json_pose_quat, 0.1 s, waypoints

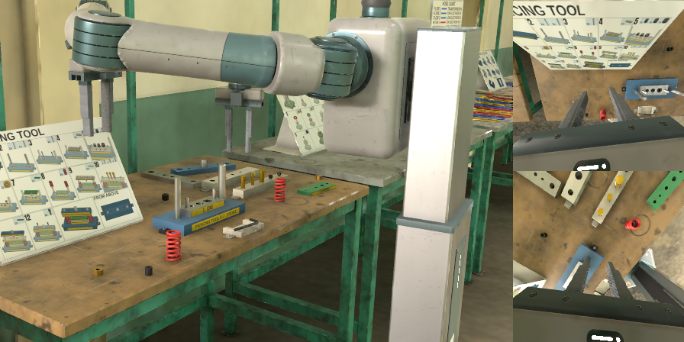R 466 -133 181, 0 0 -100, -96 -28 0, 41. L 628 269 278, 0 0 -100, -4 -100 0, 53. Base. Camera -403 1490 579, 43 -87 -24, -89 -45 3
{"right": {"position": [0.466, -0.133, 0.181], "rotation": [0.000, -0.800, 0.600, 0.002], "gripper": 0.041}, "left": {"position": [0.628, 0.269, 0.278], "rotation": [0.000, -1.000, 0.020, 0.001], "gripper": 0.053}, "base": [0.000, 0.000, 0.000]}

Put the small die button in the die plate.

{"right": {"position": [0.494, -0.253, 0.211], "rotation": [0.000, -0.800, 0.600, 0.001]}, "left": {"position": [0.551, 0.309, 0.198], "rotation": [0.000, -0.998, 0.068, 0.002], "gripper": 0.040}, "base": [0.000, 0.000, -0.001]}
